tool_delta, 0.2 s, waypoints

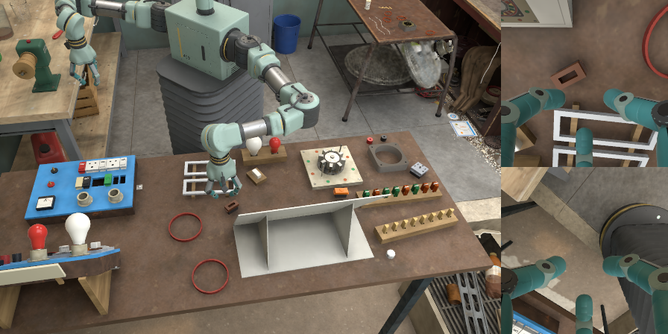R -614 899 1298, 1 100 0, 94 -1 35, 41, tips 0 -29 147, 25 14 146, -25 14 146. L -83 1001 828, 2 100 1, -76 2 -64, 43, tips 0 30 147, 25 -15 146, -25 -15 146. Base. Camera 1903, 0 73 68, 100 -1 0

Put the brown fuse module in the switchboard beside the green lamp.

R500500500500500500501t500499500i500500500m500500500 L528485528500501498499t500500500i500500500m500500500 B500500500
